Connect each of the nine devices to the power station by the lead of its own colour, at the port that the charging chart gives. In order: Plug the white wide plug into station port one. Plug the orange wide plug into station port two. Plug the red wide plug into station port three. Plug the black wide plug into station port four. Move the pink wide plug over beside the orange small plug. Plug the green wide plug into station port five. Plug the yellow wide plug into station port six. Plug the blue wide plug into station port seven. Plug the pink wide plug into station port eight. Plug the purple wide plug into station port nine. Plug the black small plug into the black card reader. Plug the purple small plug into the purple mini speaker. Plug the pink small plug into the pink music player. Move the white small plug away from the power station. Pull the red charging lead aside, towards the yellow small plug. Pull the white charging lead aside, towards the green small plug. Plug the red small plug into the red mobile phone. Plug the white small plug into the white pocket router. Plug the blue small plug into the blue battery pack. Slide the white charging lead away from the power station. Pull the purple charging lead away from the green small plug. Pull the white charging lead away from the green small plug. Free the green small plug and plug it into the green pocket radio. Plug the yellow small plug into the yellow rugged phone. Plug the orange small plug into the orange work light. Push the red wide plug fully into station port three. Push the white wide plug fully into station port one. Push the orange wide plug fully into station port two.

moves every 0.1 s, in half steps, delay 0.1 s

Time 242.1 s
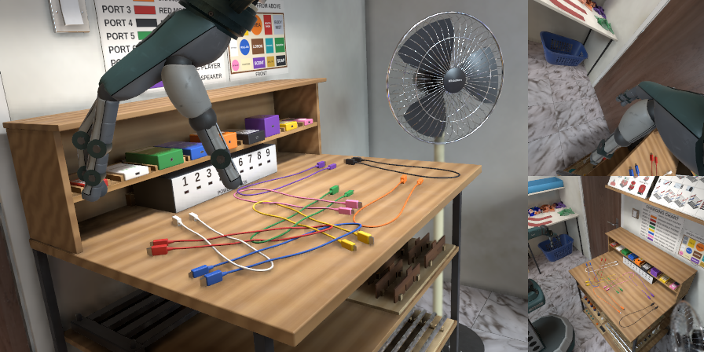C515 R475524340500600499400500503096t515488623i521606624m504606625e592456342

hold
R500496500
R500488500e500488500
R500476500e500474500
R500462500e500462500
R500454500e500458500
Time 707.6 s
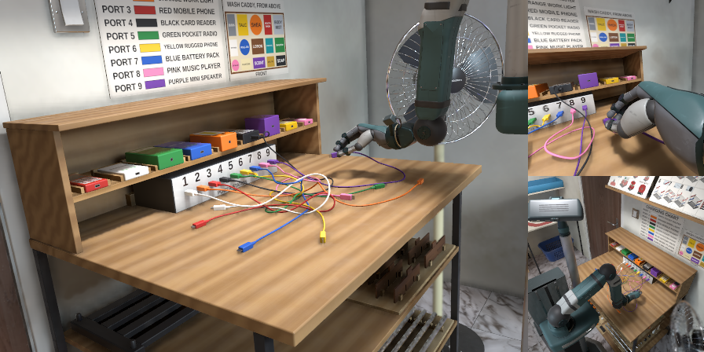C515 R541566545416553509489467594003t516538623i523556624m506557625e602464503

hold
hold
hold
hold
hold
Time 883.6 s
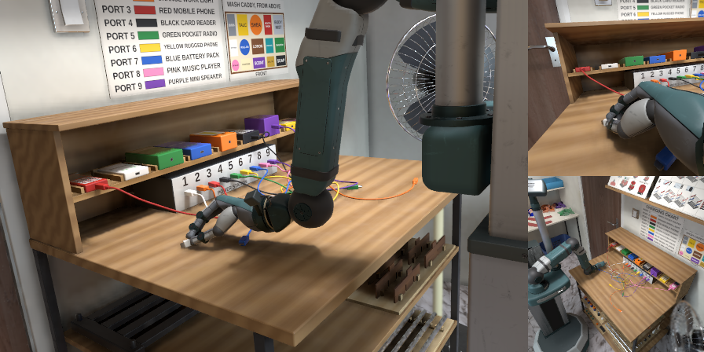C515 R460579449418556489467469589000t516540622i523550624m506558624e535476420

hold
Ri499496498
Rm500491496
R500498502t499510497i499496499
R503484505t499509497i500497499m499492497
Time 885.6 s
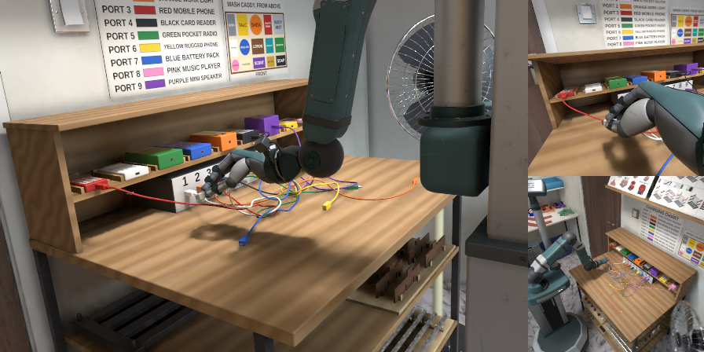C515 R466560457417556497476470592000t516539623i523548624m506557624e541459419

B448500499
B441500499
B438500499
B439500499
B443500499
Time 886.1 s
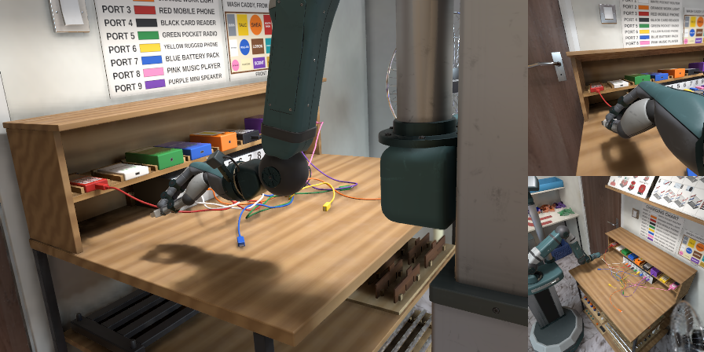C515 R447560434417556497476469592000t516539623i523548624m506557625e523459395

B451500499
B463500500
B477500500
hold
hold
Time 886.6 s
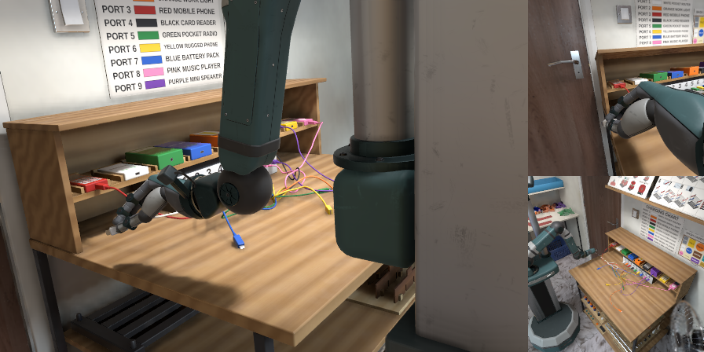C515 R437560421417556497476469592000t515539623i523548623m506557625e513459382

hold
hold
hold
hold
hold
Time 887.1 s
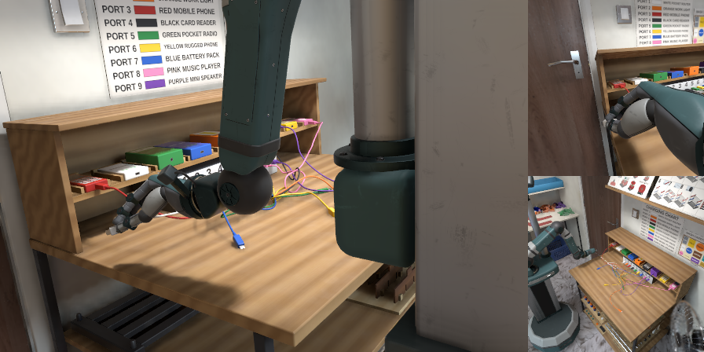C515 R438560421417556497476469592000t515539623i523548623m506557625e513459382

R506488508487506503500t499507498m500492496
R514476520474512506500
R520464538459520509500t499508498
R524462549448526510500
R521466558443532513500t499509497
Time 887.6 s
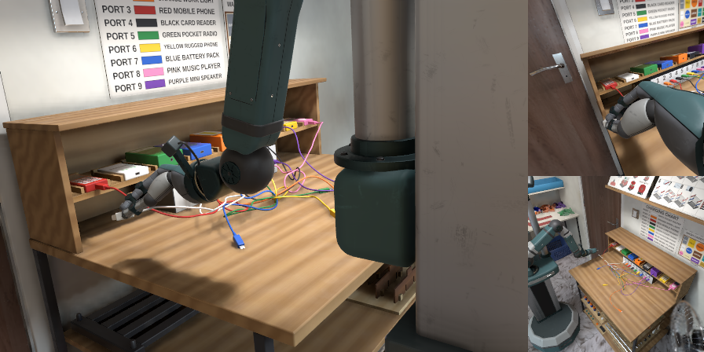C515 R441554428413549494490495599000t515538624i522548623m507557625e518451383

R518472564443534515500t499511496i499498499m499491496
R515478567445536516500t499513495i499497499m499490495
R513482569445538514500
R511488568447538514500t499514495i499496499m499489495
R508490572449540515500
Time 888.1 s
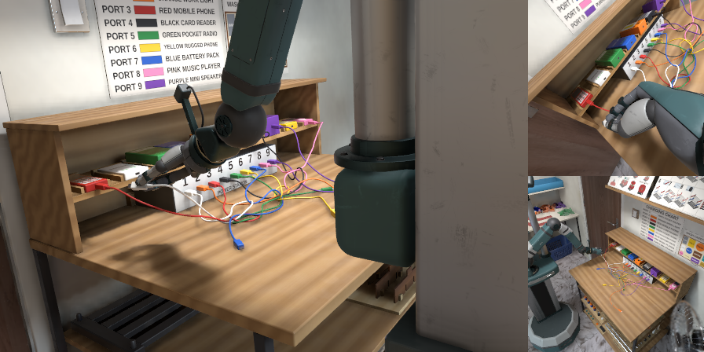C515 R443548444406534502518544588000t515539624i522547623m506557625e525446385

R507494574449542515500
R505500577449544515500
R500506580452544513500
R493514581456544512500
R484520576465538510500
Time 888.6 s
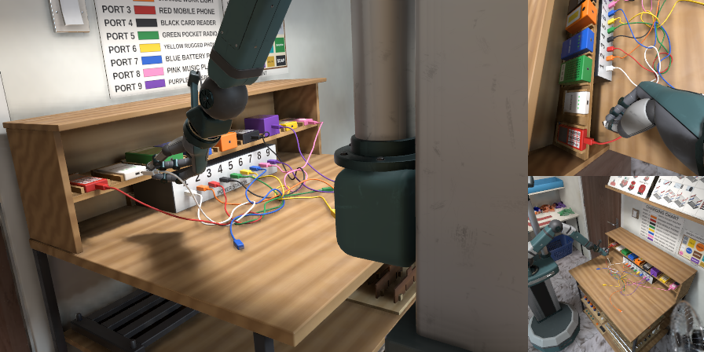C515 R443548463407528523536577553000t515538624i522547624m506556624e526449389

R476524566474528506500
R475520546487514503500
R480514526t502517494i499495498m500492497
R491506512t502514495i500497499m500493498
Rt501511496i500498499m500494498
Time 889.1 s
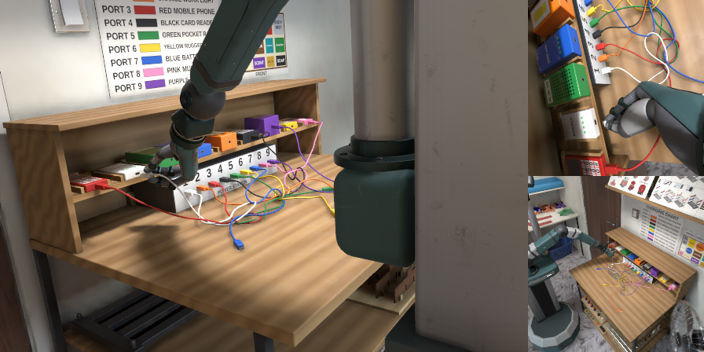C515 R437553476410529534540585534000t515539624i522548624m506557625e522462395

Rt501511496i500497499
Rm500493497
hold
hold
hold
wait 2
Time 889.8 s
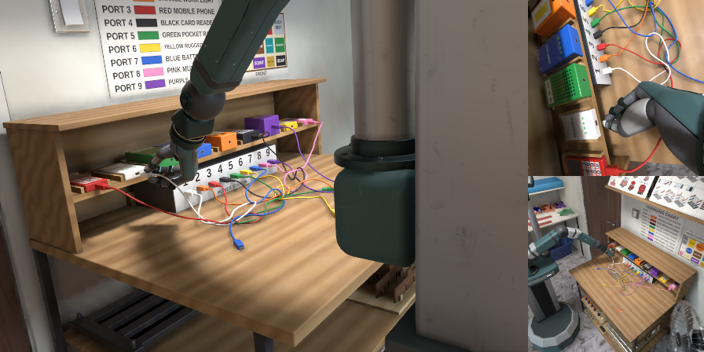C515 R437553476410529534540585534000t516539624i523548624m506557625e522461395

R494502507508502508500
R491502512515502516500
R494502509t501513496
R497500503505500505500t500512496
hold
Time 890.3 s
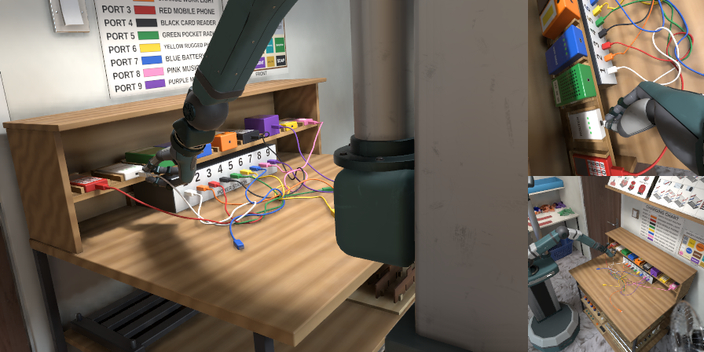C515 R436553478409520536534585540000t516539624i523548624m506557625e521464396

hold
hold
hold
R502498500
R502500500
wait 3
R498500501
R495502503
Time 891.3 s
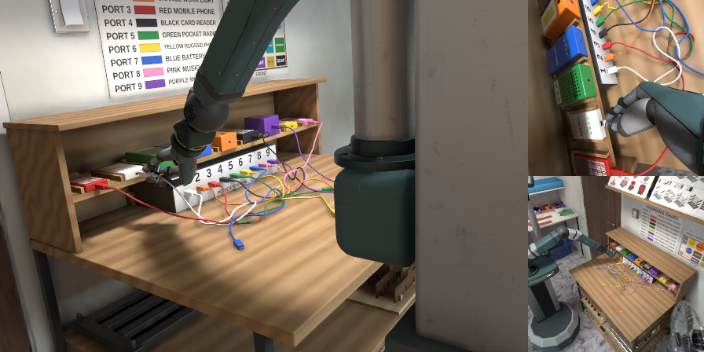C515 R436553478409519536534585540000t516539624i523548624m506557625e521464396

R495504503
R495504503
R495500503
R495500505
hold
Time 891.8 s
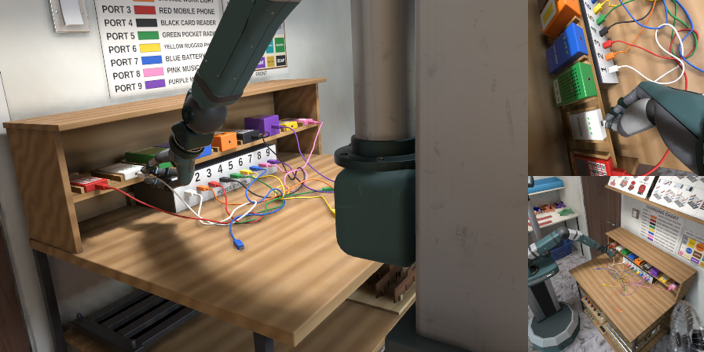C515 R435554479409519536534585540000t516539624i523548624m506557625e520466397

Rt501514495i498496498m500492497
R498498501t501515494i498495498m500491496
Rt501517493i498494497m500490495
Rt502521491i498492496m499488494
R495498505t503529486i497487494m498484492
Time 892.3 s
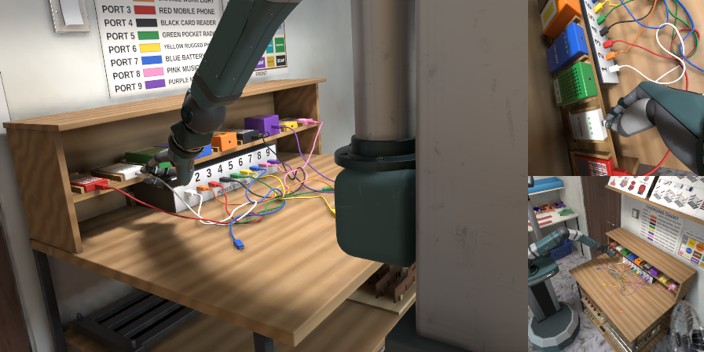C515 R435554479409519536534585540000t516539624i523548624m507557625e520466397

R492498506t503531485i496487494
R489498510m500484492
R488500509t505530485i499485493
R485498511i496488494m504484492
R484498515500500500500t504528485
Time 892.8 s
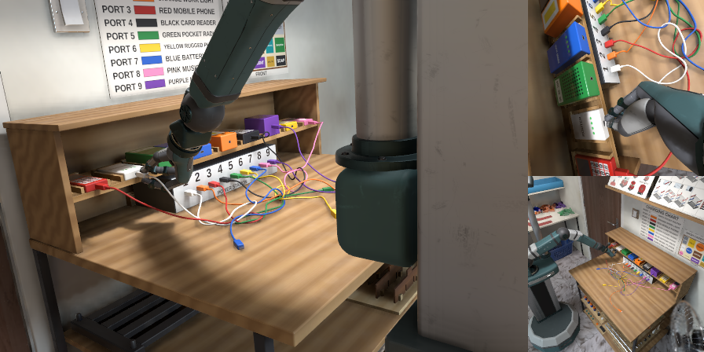C515 R434554479409520536534585540000t515542623i523547624m503556625e520467397

hold
hold
R490498508
hold
Rt503527486m500483491
R498500501t503525488i496490495m500484492
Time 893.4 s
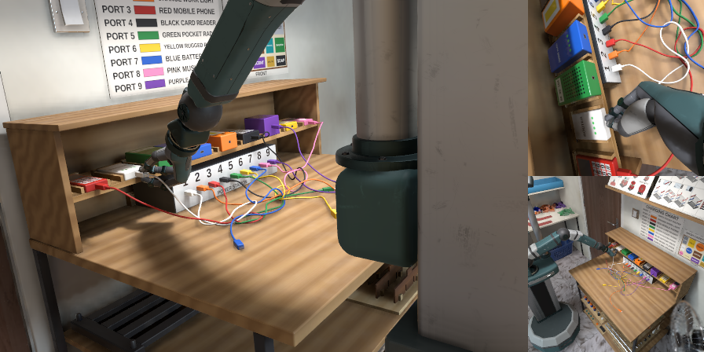C515 R433554480409520536534585540000t516542623i524547624m505557626e520468397

R505500497t503523489m500485493
R505500497t503523490i497490495m500486493
Rt503522490
Rt502516494i499493497m501489495
Rt501514494i498495498m501490495
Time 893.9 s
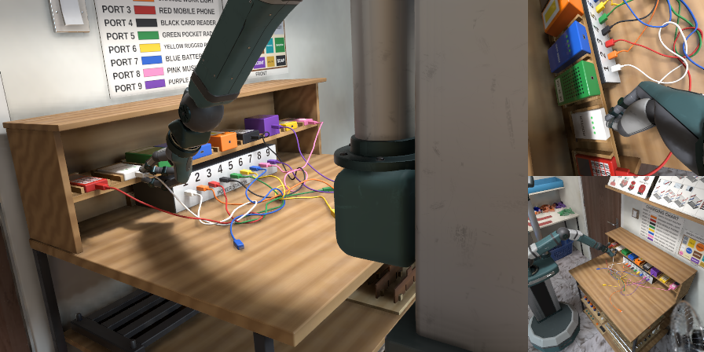C515 R433554480409520536534585540000t516541623i524547624m505557626e520466397

Rt500508497i498498499m501493497
Rt500510497
Rt500513495i498495498m500491496
Rt501516494
hold
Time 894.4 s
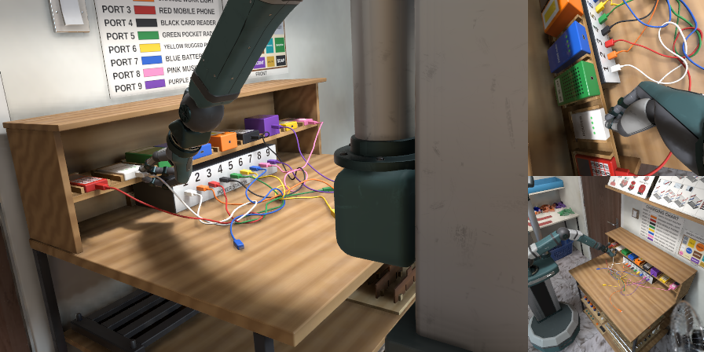C515 R434554480409520536534585540000t516540624i524548625m507557626e520466397

Ri498494497m499490495
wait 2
R497500505
R494500507t500512496i498496499m499493497
Rt500504499i499499500m500498499
R498498501t500499500i500501500m500501500
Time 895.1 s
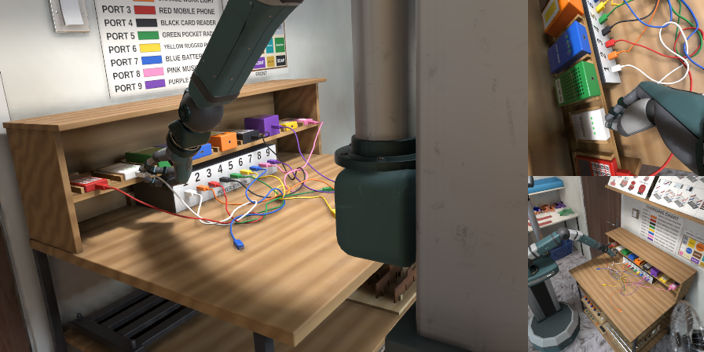C515 R433554480409520536534585540000t516540624i523548625m506557626e520467397

R498500500t500497500i501503499m501503500
Rt500495500i501506500m500505500
R500500500t500489500i501513501m500509500
Rt499490500i500513501m500506499
Rt499495500m500502499
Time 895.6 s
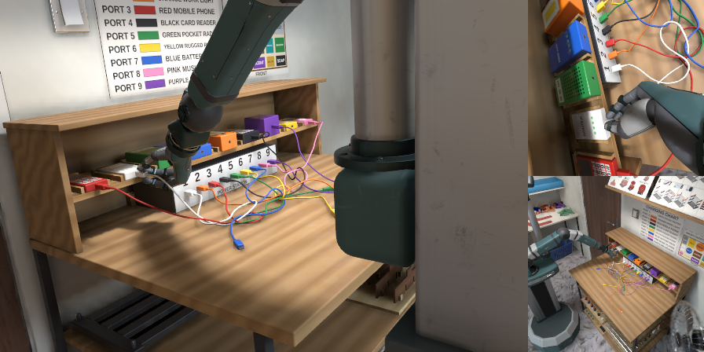C515 R433554480409520536534585540014t516532624i524557625m506565626e520467397

hold
Ri500502500
hold
R509498498
R518496494
R529492490500502500500
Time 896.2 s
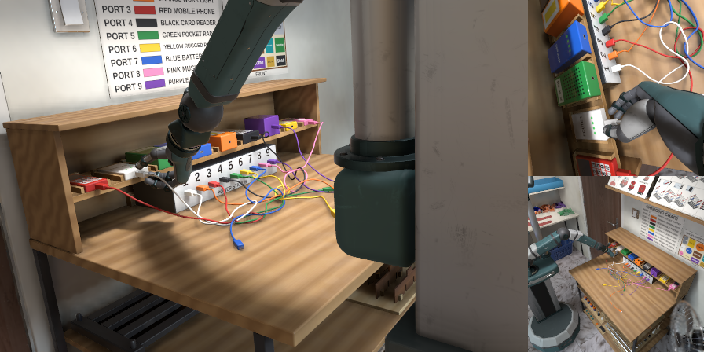C515 R434553480409520536534585540020t515529624i524564625m506565625e521465397

R538488488
R545478490500504500500
R547470492500504500500
R540470495500504500500
R528476496
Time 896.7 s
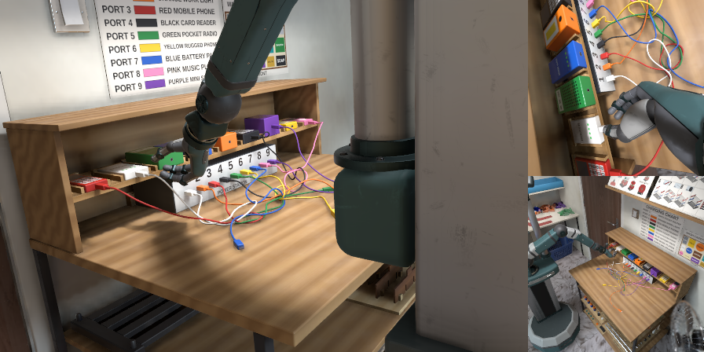C515 R445548478410519539535585539020t515529624i524564625m506565625e526455395

R513488499500502500500
R504496499
hold
hold
hold
hold
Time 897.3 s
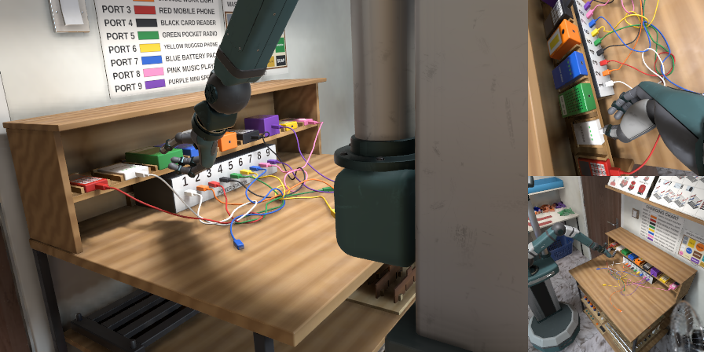C515 R447546477410519540535585539020t515529624i524564625m506565625e527453394

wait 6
R535492483500502500500
R571484469500506500500
R589478461500506500500
R582480464500506500500
R551488477
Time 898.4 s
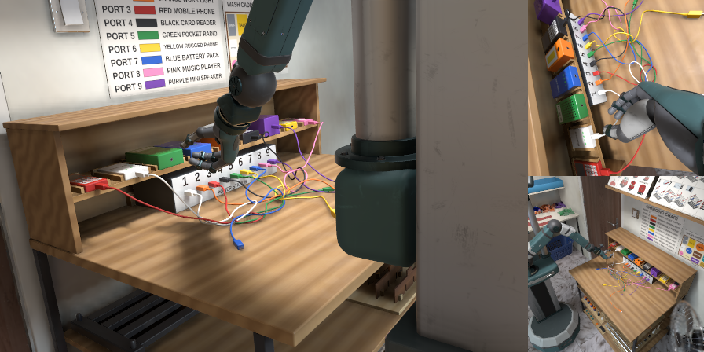C515 R463542470412519543537585537020t515529624i524564625m506565625e534442390

R521496490
hold
hold
hold
B507500500
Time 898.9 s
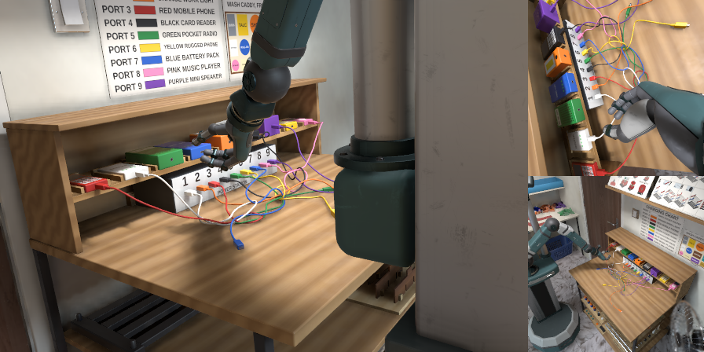C515 R466542469412519544537585537020t515529624i524564625m506565625e536441390

B520500500
B535500500
B547500500
B556500500
B561500501
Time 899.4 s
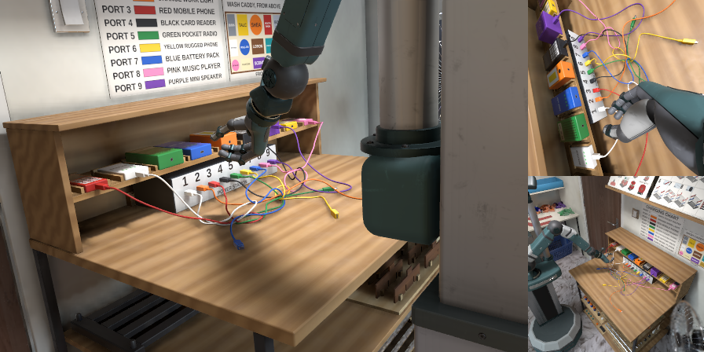C515 R475542482412519544537585537020t515529624i524564625m506565625e543441400

B563500501
B561500501
B555500500
R500500500500500500500 B546500500
B534500500
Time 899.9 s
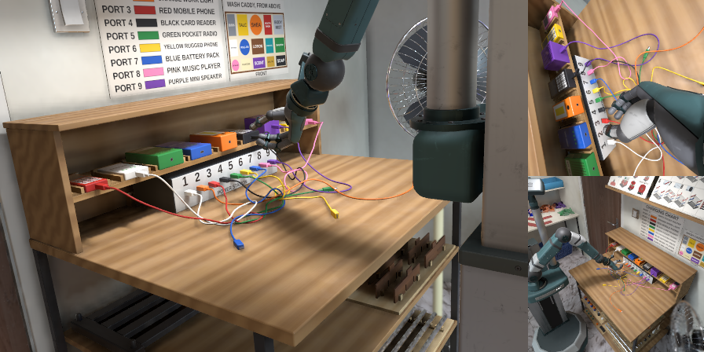C515 R495542508412519544537585537020t515529624i524564625m506565625e565441428

R499498498 B520500500
hold
hold
hold
hold
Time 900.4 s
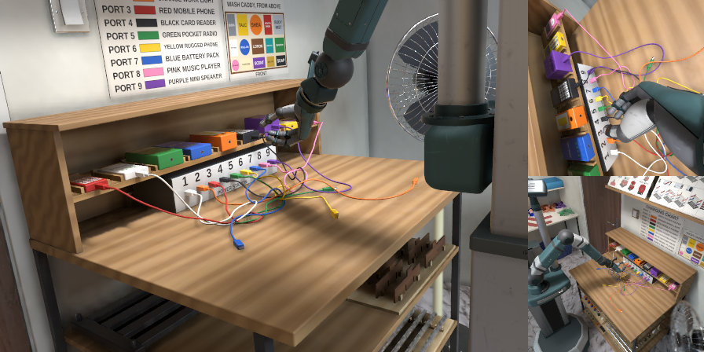C515 R498542511412520544537585537020t515529624i524564625m506565625e568441432

hold
hold
R506502493498494489500
R513504487495488478500
R519506480492478465500
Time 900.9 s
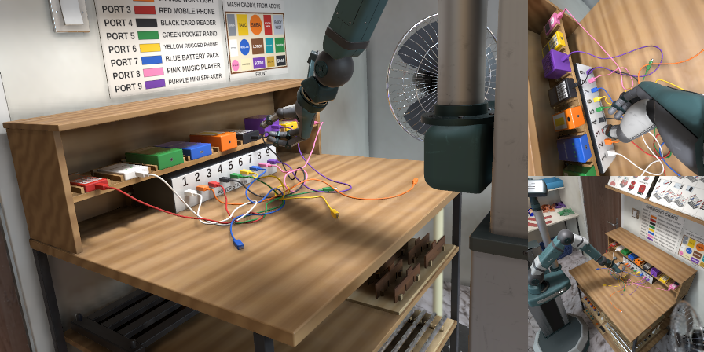C515 R500543510412527540542583537020t515529624i524564625m506565625e569440431

R522510474490470456500
R525512473486464454500
R525512473484462453500
R523514471481460457500
R523514471479458458500
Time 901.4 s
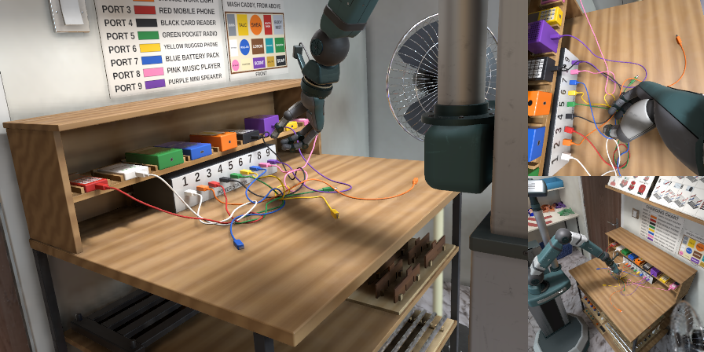C515 R506547502423563507559567544020t515529624i524564625m506565625e571437430

R523516472477456460500
R522516474474454463500
R522518474473454467500
R520518474472456471500
R518516477476464478500
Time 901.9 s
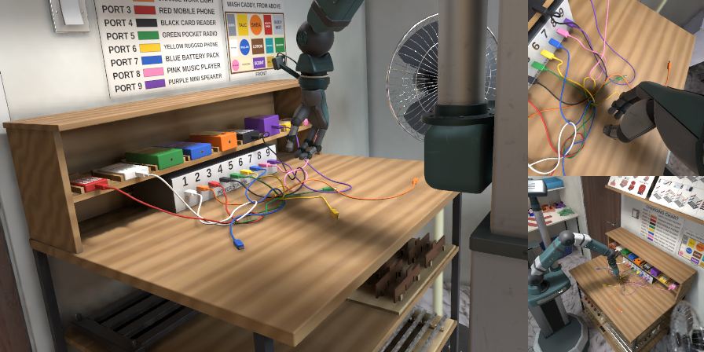C515 R513552493452580464559560554020t515529624i524564625m506565625e569443435

R512512484481474485500
R506506491489486493500
hold
hold
R500498500500500500500
hold
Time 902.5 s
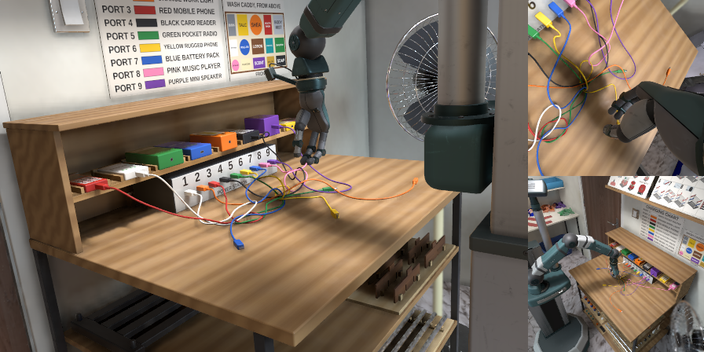C515 R515554490462579452556561556020t515529624i524564625m506565625e567447437

R498500500500498500500t500497500i500503500m500502500
R492502492503488503500
R482504481508474508500
R468506468514456511500
R461506458518444512500
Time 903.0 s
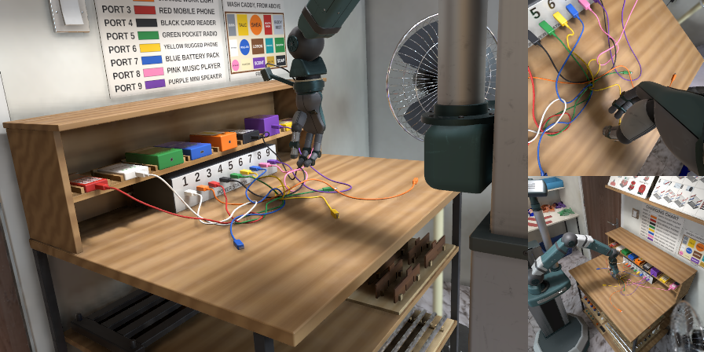C515 R512555487467580450542560568025t515526624i524567625m506567625e566445435

R458508453520438513500
R458508451520436511500
R458508451522436511500
R457508449524436510500
R457506449524438510500
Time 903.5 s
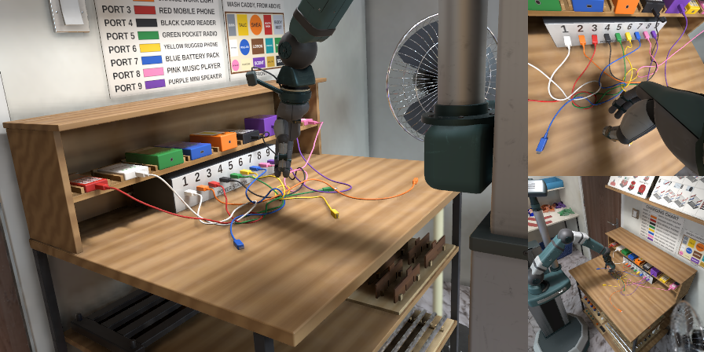C515 R502557476486586452495548587026t515526624i524567625m506567625e564442429

R459506447525438508500
R459508445527438508500
R460508443529438509500
R460508441529440507500
R462508442529440507500
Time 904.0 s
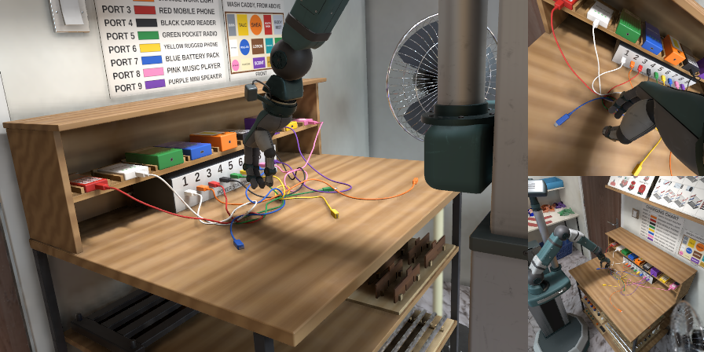C515 R493559463502596471444525579026t515526624i524567625m506567625e560439421

R462508442532440505500
R465508440534442506500
R465508438536442506500
R467508441536446506500
R473508450530456505500
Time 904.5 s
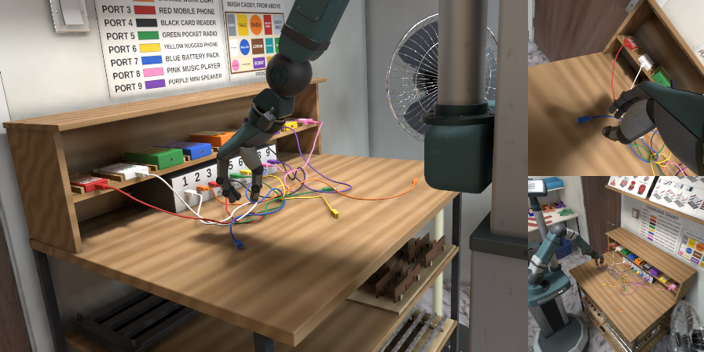C515 R483562448504600507407501538026t515526624i524567625m506567625e555438412

R482506463521468505500
R491504477512484503500
R496500491504494501500
hold
hold
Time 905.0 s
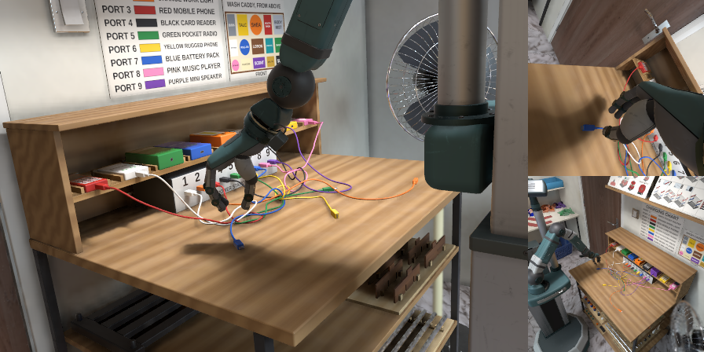C515 R480563444500598518403496523026t515526624i524567625m506567625e554439410

R500500498
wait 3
R496516501497498493500
R491536504495498486500
R486556507494496480500
R484566508493494476500
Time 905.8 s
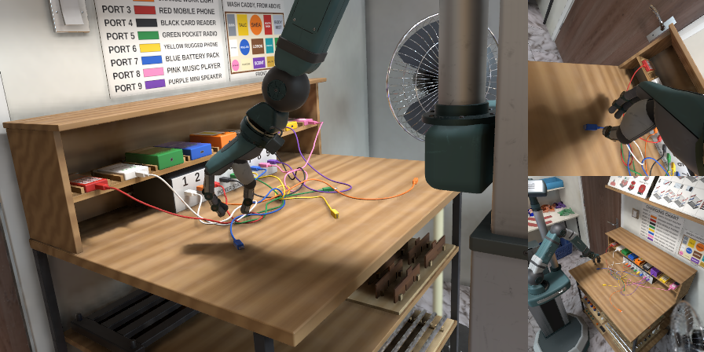C515 R479568444506599516403503522026t515526624i524567625m506567625e549444412

R486558507494494480500
R493542504496496489500
R498526501499500496500
R500514500500500498500
R502508499502494499500
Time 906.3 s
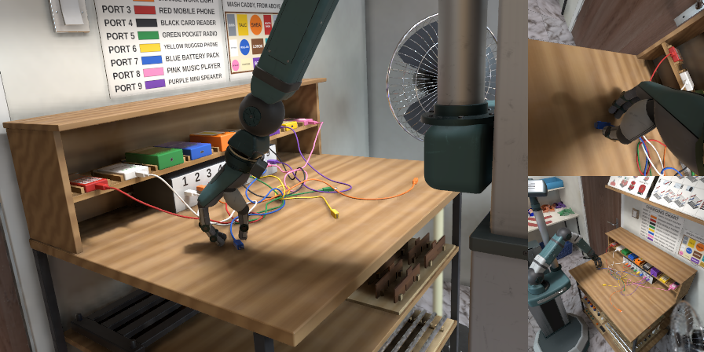C515 R477579445518598512403516519026t515526624i524567625m506567625e544453414

R507502497506488499500
R513502497512484503500
R517504498517482508500
R519504498520482513500
R517506498521484515500
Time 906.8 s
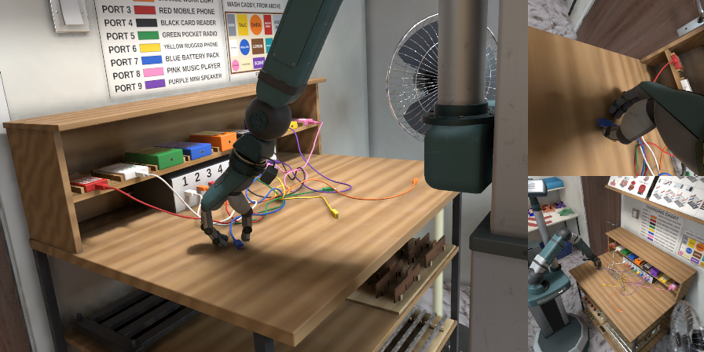C515 R479580445512596524401511508026t515526624i524567625m506567625e545451414

R515506499517488514500
R510504500514492511500
R508504502509494506500
hold
hold
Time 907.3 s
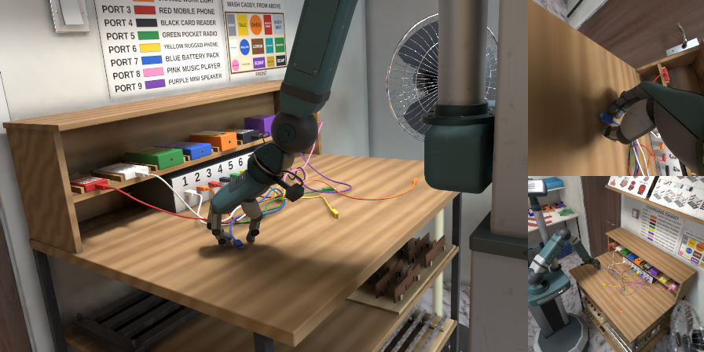C515 R481580445500593536400500500026t515526624i524568625m506567625e545451413

R501496502499502498500t500505500i500495500m500496500
R500488502495504495500
R489484504486510489500i500495500m500496500
R481488502478516480500t500503500i500499500m500499500
R482500500478514479500t500499500
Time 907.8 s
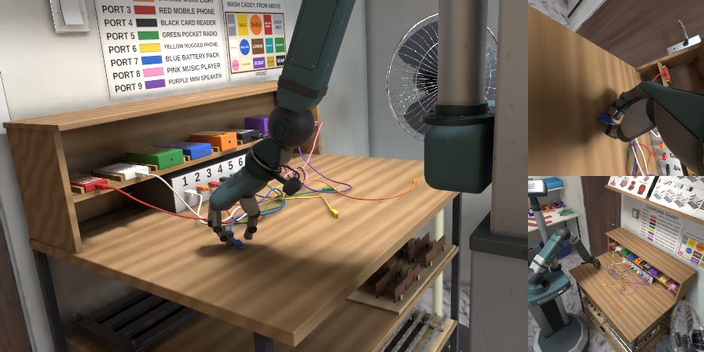C515 R480578446504595531400504503018t515530624i524563625m506563625e546449413

R488508499485510484500t501503499i500498499m500498499
R494512501492506492500t501500500i500499500m500499500
R498510500t500500501
R504506499504496501500t500499501
R508504500507492504500
